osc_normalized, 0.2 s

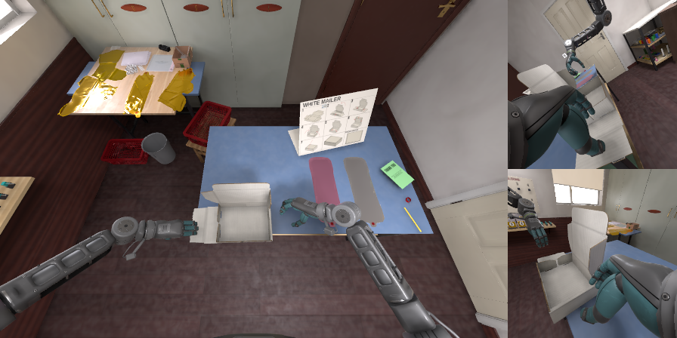R 346 -141 930, -30 41 -86, 77 64 4, 48, tips 15 15 124, 21 78 126, 4 78 125, -13 79 122. L 293 279 880, 5 -26 -96, -12 96 -26, 54, tips 15 -12 124, 21 -81 125, 4 -82 125, -13 -82 122. Base. Head 0 64. Camera 222 0 1639, 44 0 -90, 0 -100 0

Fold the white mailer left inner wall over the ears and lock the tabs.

[-0.046, 0.052, -0.013, -0.112, -0.082, 0.169, 0.01, 0.000, 0.000, 0.000, 0.000, 0.000, 0.000, 0.000, 0.000, 0.000, 0.000, 0.000, 0.000, -0.080, 0.162, -0.067, -0.185, -0.032, 0.104, -0.13, 0.000, 0.000, 0.000, 0.000, 0.000, 0.000, 0.000, 0.000, 0.000, 0.000, 0.000, 0.000, 0.000, 0.000, 0.000, 0.000, 0.000]
